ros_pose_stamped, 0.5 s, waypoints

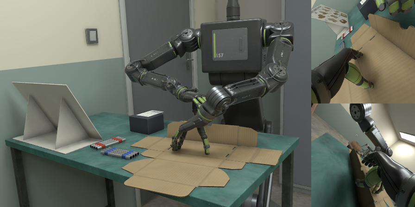R 378 -33 87, 33 41 -85, 33 80 51, 60, tips 15 10 124, 21 84 125, 4 84 125, -12 85 122, -28 87 109. L 553 -24 15, 4 -3 -100, 13 99 -2, 96, tips 16 11 123, 21 -106 124, 4 -106 125, -13 -107 121, -28 -104 102. Base. Camera 1549 375 399, -86 -47 -19, -46 88 -6
right_pose: {position: {x: 0.3784, y: -0.0325, z: 0.0874}, orientation: {x: 0.206, y: 0.940, z: 0.243, w: 0.122}}
right_gripper: {position: 0.0597}
right_thumb: {thumb_x: 0.0150, thumb_y: 0.0097, thumb_z: 0.1241}
right_index: {index_x: 0.0210, index_y: 0.0845, index_z: 0.1251}
right_middle: {middle_x: 0.0041, middle_y: 0.0843, middle_z: 0.1255}
right_ring: {ring_x: -0.0125, ring_y: 0.0849, ring_z: 0.1218}
right_little: {little_x: -0.0275, little_y: 0.0869, little_z: 0.1092}
left_pose: {position: {x: 0.5529, y: -0.0241, z: 0.0151}, orientation: {x: 0.063, y: 0.998, z: -0.013, w: 0.019}}
left_gripper: {position: 0.0960}
left_thumb: {thumb_x: 0.0161, thumb_y: 0.0106, thumb_z: 0.1226}
left_index: {index_x: 0.0211, index_y: -0.1057, index_z: 0.1242}
left_middle: {middle_x: 0.0041, middle_y: -0.1064, middle_z: 0.1252}
left_ring: {ring_x: -0.0125, ring_y: -0.1067, ring_z: 0.1212}
left_little: {little_x: -0.0282, little_y: -0.1043, little_z: 0.1022}
base: {forward: 0.0000, left: 0.0000, turn_left: 0.000}

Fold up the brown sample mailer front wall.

right_pose: {position: {x: 0.4038, y: -0.1285, z: 0.0670}, orientation: {x: 0.351, y: 0.899, z: 0.240, w: 0.106}}
right_thumb: {thumb_x: 0.0145, thumb_y: 0.0089, thumb_z: 0.1249}
right_index: {index_x: 0.0210, index_y: 0.0846, index_z: 0.1249}
right_middle: {middle_x: 0.0040, middle_y: 0.0843, middle_z: 0.1254}
right_ring: {ring_x: -0.0125, ring_y: 0.0847, ring_z: 0.1218}
right_little: {little_x: -0.0277, little_y: 0.0867, little_z: 0.1092}
left_pose: {position: {x: 0.5449, y: -0.0201, z: -0.0075}, orientation: {x: 0.068, y: 0.998, z: 0.016, w: 0.006}}
left_gripper: {position: 0.0869}
left_thumb: {thumb_x: 0.0182, thumb_y: 0.0074, thumb_z: 0.1234}
left_index: {index_x: 0.0210, index_y: -0.1051, index_z: 0.1242}
left_middle: {middle_x: 0.0063, middle_y: -0.1044, middle_z: 0.1282}
left_ring: {ring_x: -0.0125, ring_y: -0.1069, ring_z: 0.1212}
left_little: {little_x: -0.0276, little_y: -0.1046, little_z: 0.1018}
